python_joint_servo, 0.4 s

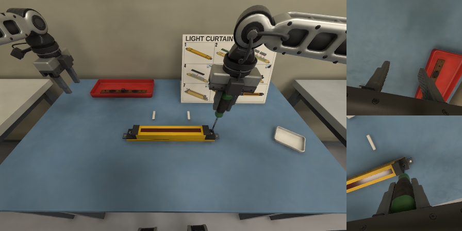R joints 97 46 -91 112 -84 92 -104, 404 -166 177, 0 0 -100, -18 -98 0, 29. L joints 100 42 -110 53 104 -84 -83, 570 377 151, 1 0 -100, 100 -5 1, 57. Torso joints 455. Base. Head -2 49. Camera 118 -3 465, 66 -3 -75, -4 -100 0
right.servo_j([1.692, 0.799, -1.593, 1.952, -1.463, 1.599, -1.810])
right.gripper.move(0.029)
left.servo_j([1.753, 0.726, -1.926, 0.929, 1.821, -1.462, -1.451])
left.gripper.move(0.057)
torso.move(0.455)
base.move(0.000, 0.000, 0.000)
head.move(-0.042, 0.850)

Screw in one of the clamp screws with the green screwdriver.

right.servo_j([1.670, 0.798, -1.566, 1.952, -1.475, 1.618, -2.700])
right.gripper.move(0.019)
left.servo_j([1.755, 0.726, -1.926, 0.929, 1.821, -1.464, -1.451])
